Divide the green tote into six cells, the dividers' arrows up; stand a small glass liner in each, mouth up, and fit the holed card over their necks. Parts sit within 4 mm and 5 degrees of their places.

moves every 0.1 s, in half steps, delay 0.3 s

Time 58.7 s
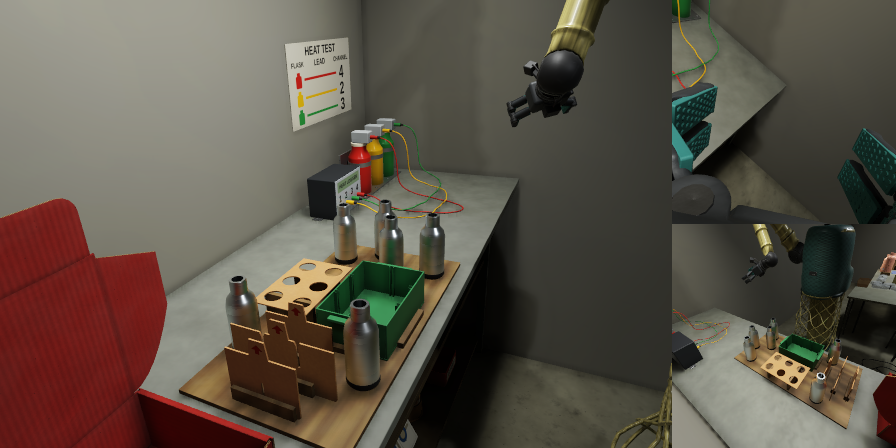C522 R625552555518549585597478493112e671424546

hold
B500500504
B500500516
B500500532
R494500498 B500500545
B500500556
R498498496 B500500565
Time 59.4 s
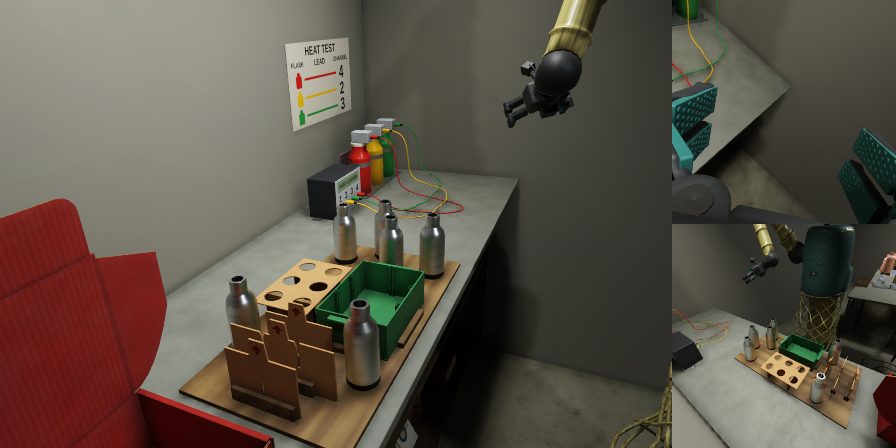C522 R618552551513550586597478498112e664424545

B500500569
B500500569
B500500565
R500500500 B500500558
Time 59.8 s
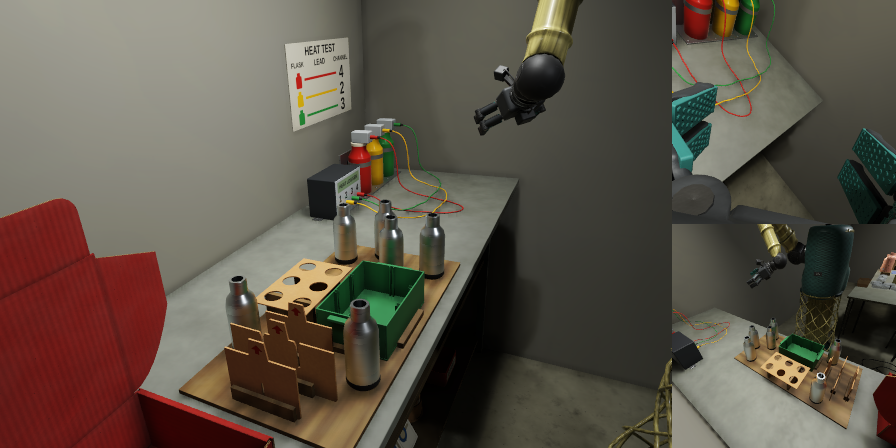C522 R593552534497550587596478516112e639424536

B500500547
B500500534
R502500502 B500500518
R504500502
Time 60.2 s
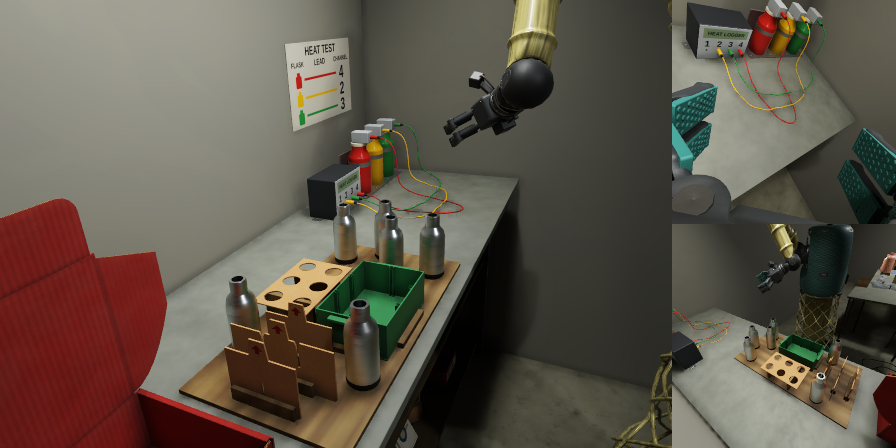C522 R572552513482549585592477533112e618424524

hold
R502498502
hold
R500500498
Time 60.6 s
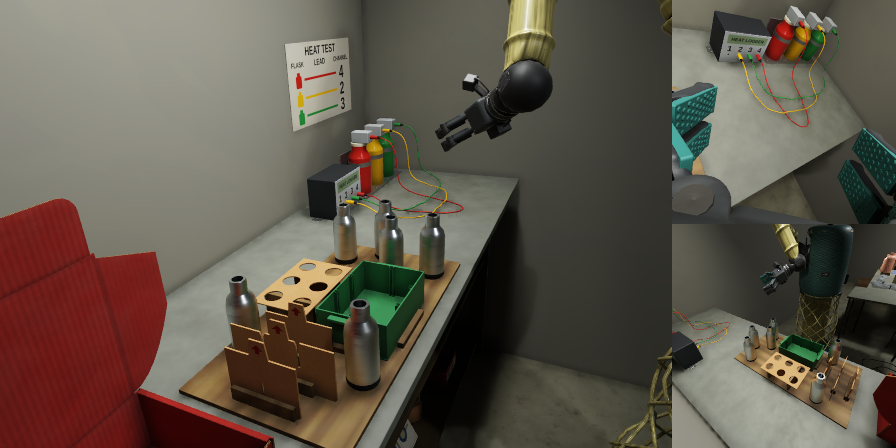C522 R569552510479550584591478536112e614424522

hold
hold
hold
hold
R487504485500500500495
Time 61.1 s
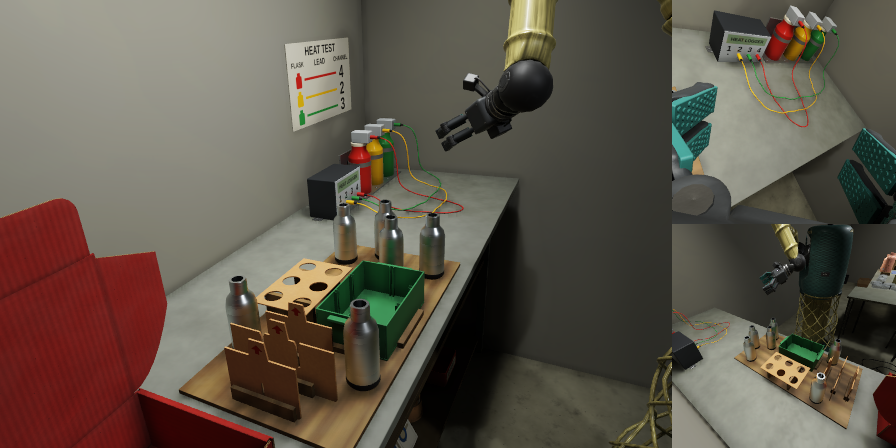C522 R569552510479550584591478536112e614424522

R472510468500500500484
R452516448498498500500
R439520435496494498483
R433522429492490497500
R434524427488488497486
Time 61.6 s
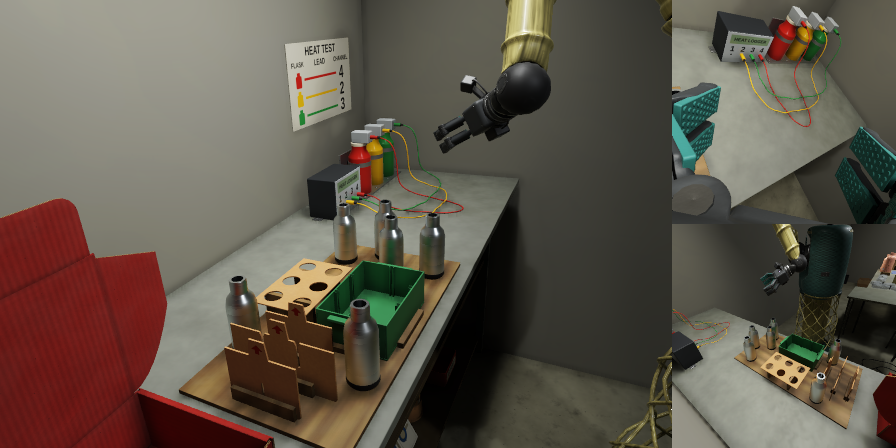C522 R565553505479550584591478536097e607426516

R432524426486486497500
R432524426486484495487
R432524426486482495500
R432524426484482497487
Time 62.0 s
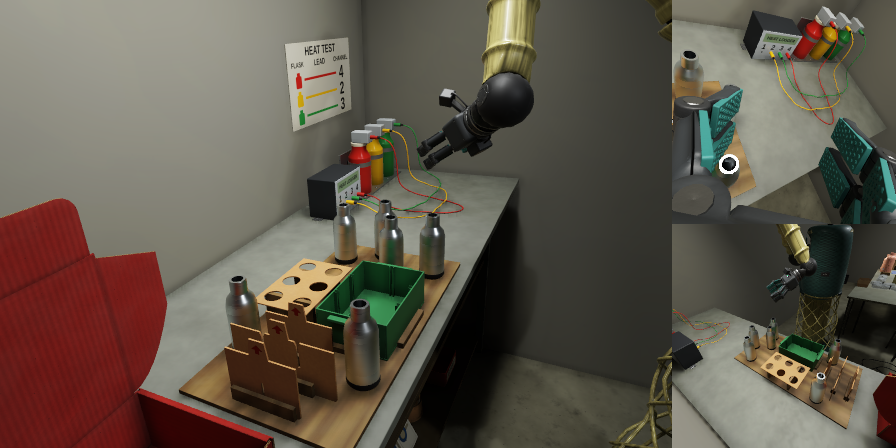C522 R551558489474555579587478544073e597431508

R432524426484482497500
R432524426484482495487
R432524424484482495500
R432524424484482497500
